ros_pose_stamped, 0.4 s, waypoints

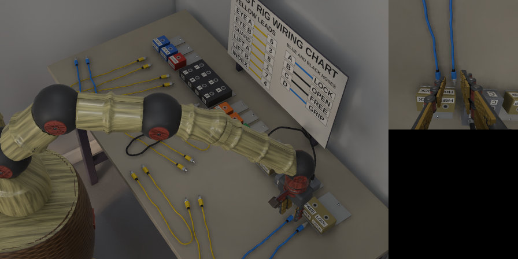R 800 -86 64, 9 7 -99, -50 86 2, 33. Base. Camera 354 -866 1502, 11 62 -78, 99 -17 1
pose: {position: {x: 0.7999, y: -0.0860, z: 0.0640}, orientation: {x: -0.260, y: 0.964, z: 0.024, w: 0.055}}
gripper: {position: 0.0328}
base: {forward: 0.0000, left: 0.0000, turn_left: 0.000}

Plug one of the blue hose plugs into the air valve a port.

pose: {position: {x: 0.7981, y: -0.0836, z: 0.0201}, orientation: {x: -0.268, y: 0.961, z: 0.018, w: 0.065}}
base: {forward: 0.0001, left: 0.0000, turn_left: 0.000}
